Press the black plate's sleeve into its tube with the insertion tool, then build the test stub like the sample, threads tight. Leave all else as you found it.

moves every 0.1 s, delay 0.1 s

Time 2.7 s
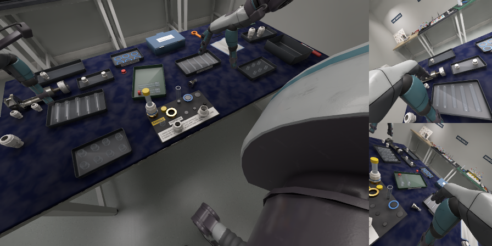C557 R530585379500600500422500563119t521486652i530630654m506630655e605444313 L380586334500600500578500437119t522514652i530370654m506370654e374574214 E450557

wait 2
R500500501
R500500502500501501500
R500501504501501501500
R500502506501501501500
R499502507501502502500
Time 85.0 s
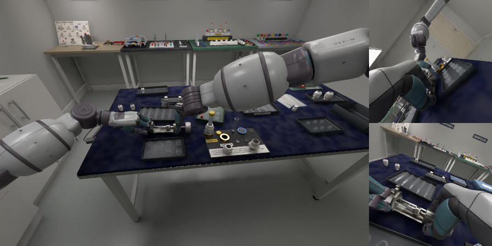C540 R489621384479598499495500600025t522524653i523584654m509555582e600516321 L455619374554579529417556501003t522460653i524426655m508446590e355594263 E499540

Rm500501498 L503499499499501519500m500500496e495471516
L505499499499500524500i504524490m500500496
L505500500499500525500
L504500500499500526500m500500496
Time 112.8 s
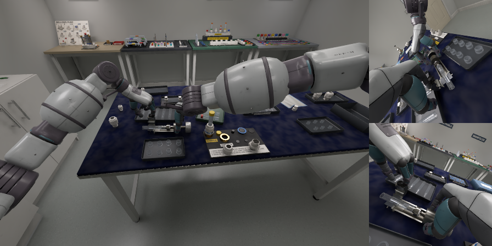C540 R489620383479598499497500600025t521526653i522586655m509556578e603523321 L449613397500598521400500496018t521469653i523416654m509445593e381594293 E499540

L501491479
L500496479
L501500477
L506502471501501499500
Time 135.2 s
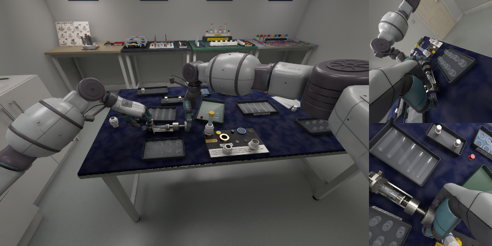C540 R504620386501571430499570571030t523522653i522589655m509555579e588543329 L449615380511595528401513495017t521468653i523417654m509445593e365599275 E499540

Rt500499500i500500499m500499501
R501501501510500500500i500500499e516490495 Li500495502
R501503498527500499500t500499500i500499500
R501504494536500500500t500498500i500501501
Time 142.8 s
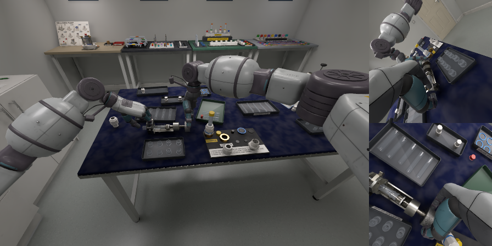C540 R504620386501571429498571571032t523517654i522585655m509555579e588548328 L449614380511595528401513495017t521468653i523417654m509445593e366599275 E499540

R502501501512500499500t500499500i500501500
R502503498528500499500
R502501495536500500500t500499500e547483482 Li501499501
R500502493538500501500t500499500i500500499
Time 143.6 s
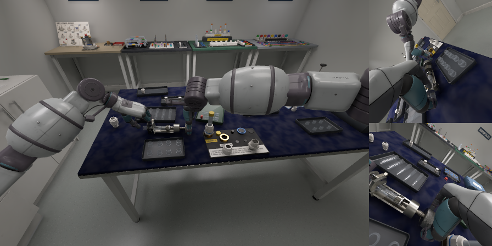C540 R504621385500600496499504600040t523512654i522589655m509555579e611541320 L449615380511595528401513495018t521468653i522415655m509445593e365599275 E499540

R499505496528500501500t500502500i500502500m500499504e508520495
R499504498516500501500t499505500i500504500m500500507e503513498 Li501501500
Rt499506501m500500507
Rt499506500m500500507
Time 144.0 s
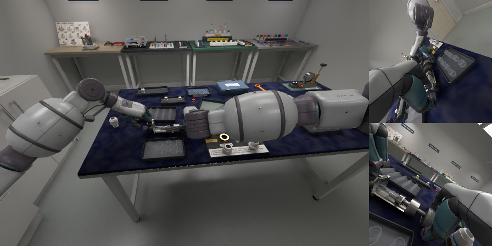C540 R504621384499594534498466594040t523513653i522592655m509554583e615547317 L449614380511595528401513495018t521468653i522415655m509445593e365599275 E499540

Rt499506500m500499505
R500504503t499501500i500496500m500500505
R500504503502500500500i500494500 Li501502501
R500504502504500500500
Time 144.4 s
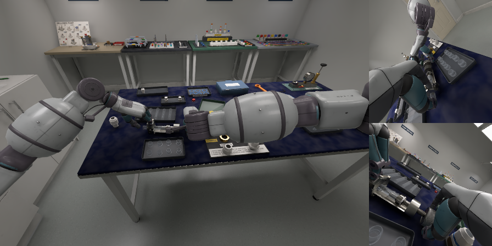C540 R504621384499594534498466594038t522516653i522593655m509554591e615547317 L449614380511595528401513495018t521468653i522415654m509445593e365599276 E499540

R501504502505500499500i501494500
R501505503i501494500
R500506504500500500500i501494500 Li501502501
R500506505496501500500t500511499i501491498m500500499
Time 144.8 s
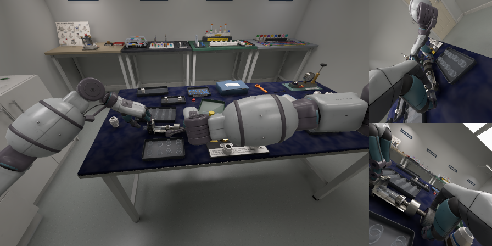C540 R504620384499592539498461592036t522515654i522587655m509555592e615548317 L449614380511595528401513495018t521468653i522415655m509445593e365599276 E499540

R501505505491501499500t501524497i503480495m500500496
R500503507484500499500t502535493i505470489 Li502502500
R500501509474500499500t502535493i505469489m500500496e498502501
R500501510467500500500t502537492i505468489m500500496e493512503
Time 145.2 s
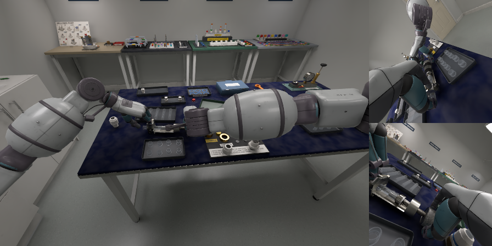C540 R504621384500595530499470595033t522517653i523585655m509555590e614546318 L449614380511595528401513495017t521468653i522415655m509445593e365599276 E499540

R500501511464500500500m500500496
R500501511464500500500m500500496
R500501511464500500500m500500496
R500500510464500500500 Li502503500
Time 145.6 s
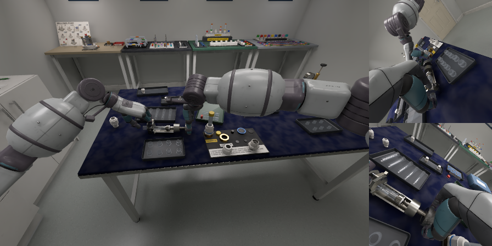C540 R504622385501597477499523597032t522517653i523584654m509555584e608549321 L449615380511595528401513495017t521468653i522415655m509445593e366599275 E499540

R500497510464500500500m500500496
R500496509469500500500e456505516
R500497506483500500500e474500509
hold
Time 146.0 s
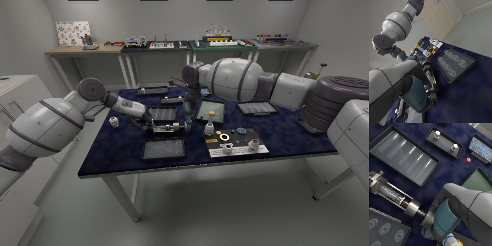C540 R504621386501577436499564577032t522518653i523585655m509555580e591552328 L449615380511595528401513495017t521468653i523416655m509445593e366599275 E499540

R501498503499500500500
Li501501501
hold
R501500503498500500500t500521497i503479495m500501500 Li501500501
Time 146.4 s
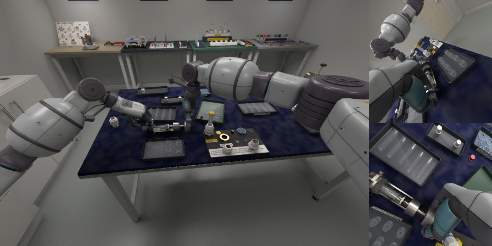C540 R503621386501571430499570571032t523518653i522586655m509555579e588551328 L449614380511595528401513495017t521468653i523417654m509445593e366599275 E499540

R501499503497500500500t500504500i500496500m500501500
R501500503502500500500t500499500i500500499m500499500
R502502500517500500500i500499499m500499500 Li501500501
R501503497531500500500t500498500i500498499
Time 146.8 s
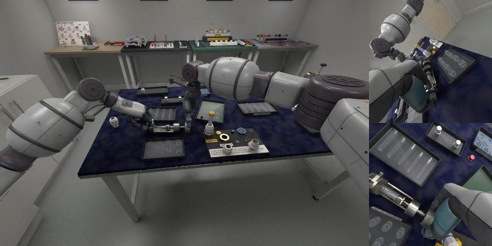C540 R504621386501574433499567574032t523518653i522588655m509555579e589551328 L449615380511595528401513495017t521468653i523415655m509445593e366599275 E499540

R501503493537500500500t500498500i500501500e548489481
R500504493537500501500t500497499i499504500e541492482 L500521502498500505500
R499504494536500501500e532498484
R499504494536500500500e524499487 Li502501500
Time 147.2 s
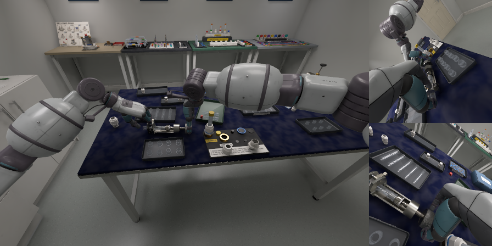C540 R504621385501598480499520598040t523512653i522589655m509555579e607547322 L449614380511595528401513495017t521468653i522415655m509445593e366599276 E499540

R499504494535499500500t501501500i500501500e517506490
R499505494534499500500e512517492
R499505497524500501500t501502501e506518495
R498504500510500501500t500502501 Li502502500
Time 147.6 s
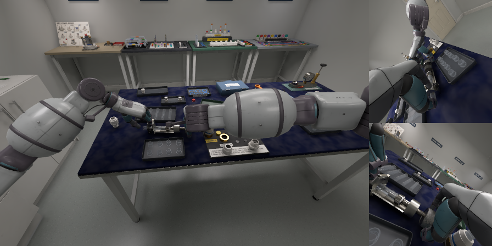C540 R504622384500595530498470595041t523511653i522591655m509555579e615550317 L449615380511595528401513495018t521468653i522415655m509445593e366599276 E499540

Rt500503500i500501500m500500501
Rt500503500
Rt499503500i500499500m500499508
R500504502502500500500t499502500i501496500m499500513 Li502503501
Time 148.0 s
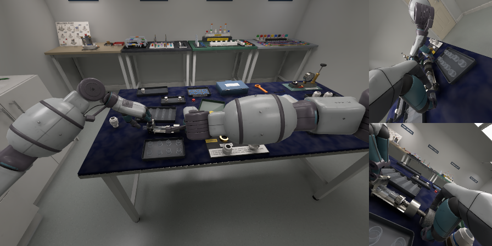C540 R504621384499594534498466594040t523512653i522592655m509554580e616552317 L449615380511595528401513495018t521468653i523415654m509445593e366599276 E499540

R500504502504500500500t499501500i501495500
R500505502504500500500i500495500
R500506503504500500500t499501500i500496500
Ri500496500
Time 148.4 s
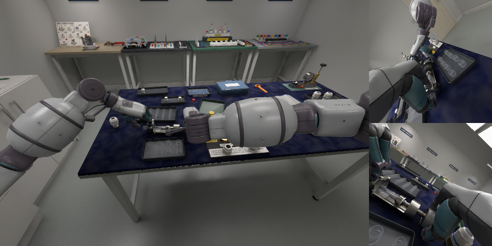C540 R504621384499593538498462593038t522512653i523587655m508554592e616553316 L449615380511595528401513495018t521468653i522415655m509445593e366599276 E499540

R501506504499500499500i500495500
R501506505494500499500t500504500i500499500 Li502503501
R501505507489500499500t500517499i502487497m500500498
R500503508481501499500t500529496i504476492m500499496e496496503 Li502504500
